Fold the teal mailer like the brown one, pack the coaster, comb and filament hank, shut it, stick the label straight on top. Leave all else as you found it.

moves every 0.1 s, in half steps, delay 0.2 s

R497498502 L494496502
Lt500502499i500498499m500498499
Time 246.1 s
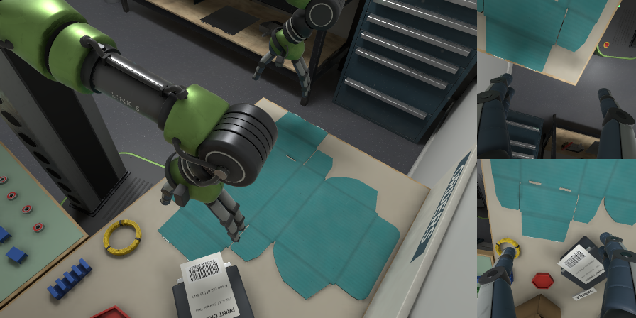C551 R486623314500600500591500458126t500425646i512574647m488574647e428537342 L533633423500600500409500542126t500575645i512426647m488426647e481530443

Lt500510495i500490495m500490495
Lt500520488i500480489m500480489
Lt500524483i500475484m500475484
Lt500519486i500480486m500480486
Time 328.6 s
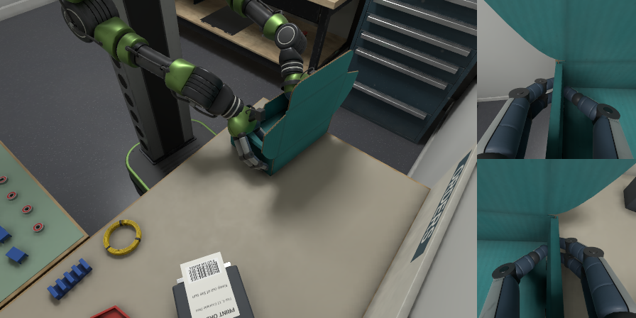C551 R517650361543562434430478432004t500480644i512503646m488499644e409594430 L561649401564557449430518431004t500517642i512495647m488498646e486594508

B514438522
B513438522
L501500504497500499500 B512442521
B511449518
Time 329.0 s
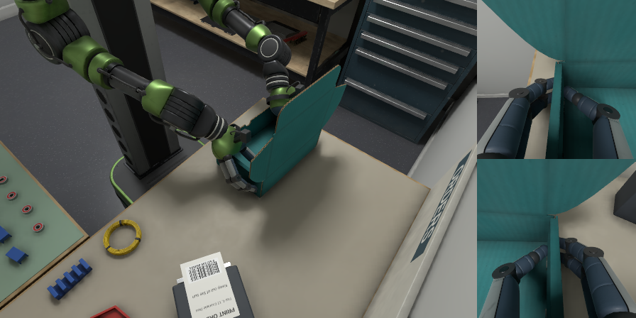C551 R509651343547562438434478428004t500480644i512503646m488499644e397594407 L550649386568557453434518427004t500517642i512495647m488498646e470594490

B509459515
B506471511
B503485506
hold
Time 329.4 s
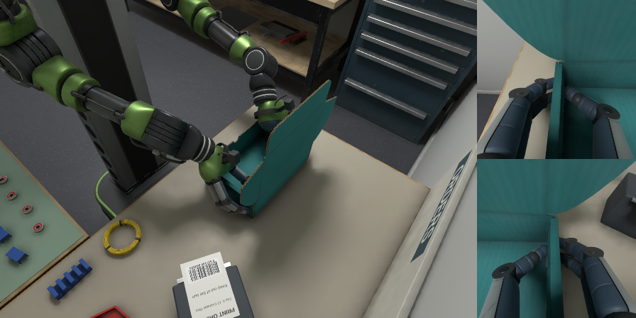C551 R505651331550562440438479425004t500480644i512503646m488499644e390594390 L544649376570557457438518424004t500517642i512495647m488498646e459594476

hold
hold
hold
L498500497
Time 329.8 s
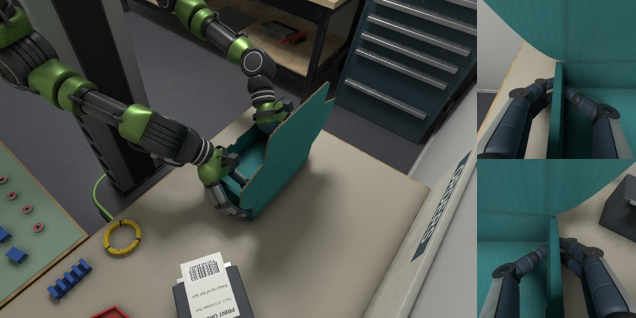C551 R505651332550562440438478425004t500480644i512503646m488499644e390594389 L544649377570557457438518423004t500517642i512495647m488498646e458594476

hold
hold
hold
R498498501500500500500t500519492 L498500501500500500500i500515492m500514493
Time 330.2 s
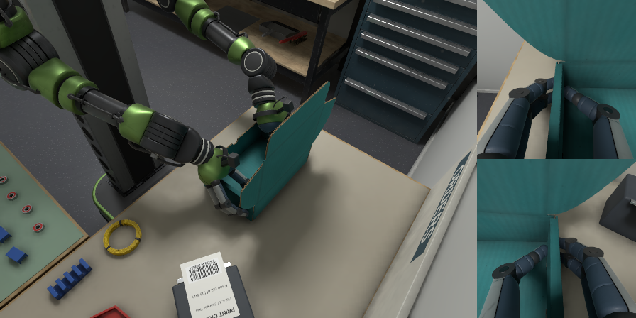C551 R505651331550562440438478425004t500480644i512503646m488499644e390594389 L544649376570557457438518424004t500517642i512495647m488498646e459594476

R498500501t500509497i500492496m500493497 Lt500494498i500507497m500507497
R498502501t500499500i500501500m500500501 L498502501t500501500i500499500m500499500
R498502501t500498500i500502500m500502500 L498502501t500502500i500498500m500498500
R498498501t500498500i500503500m500503500 L498498501t500503500i500497499m500497499
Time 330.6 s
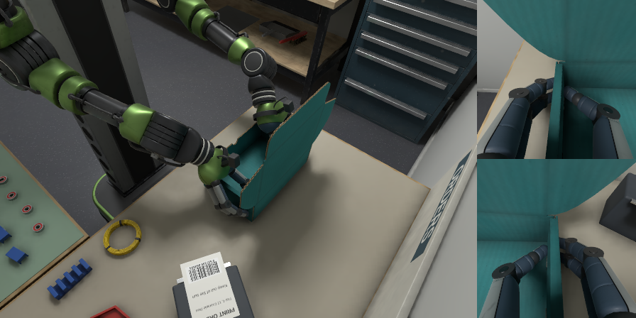C551 R505651331550563441438478425005t500479644i512504646m488500644e390594389 L544649376570558457438518424005t500518643i512494647m488497647e459594475

R497480507501502497500t500497500i500503500m500504499 L497482502499500503500t500504500i500497499m500497499
R493460512508502497500t500491501i500514500m500515501 L493464504500502507500t500511502i500487500m500487500
R488444525519506497500t500479501i500522501m500526502 L484456508502504518500t500520502i500478500m500475500
R475434535531508496500t500478501i500529500m500531502 L474456515505504530500t500517502i500478500m500477501
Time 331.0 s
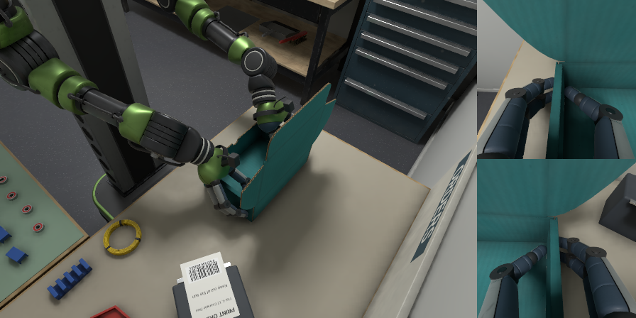C551 R505650332550563441437479425012t500476644i512507646m488503644e390594389 L544648377569558457438517424011t500521643i512491647m488494646e459594475

R460424541540510500500t500486500i500522500m500525501 L465442527506504539500t500509501m500483500
R443416533544510505500t500496500i500514500 L464426536509504542500t500500501i500493500
R421426507539518508500t500503500m500507500 L478416539514512536500t500496501
R399446478530526509500t500505500 L497420535519520528500t500495500
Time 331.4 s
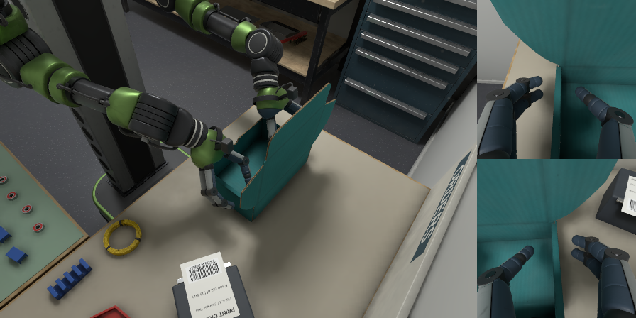C551 R500638338548574452434494425062t500456645i512536646m488535646e385594392 L539639380555571457434507426051t500538645i512469647m488470647e457594477

R393470446523534509500 L519434528523530516500
R398486421517540508500 L531448522524536508500
R408496403514544507500 L540458517525540502500
R414498391513546508500 L543462515524540501500
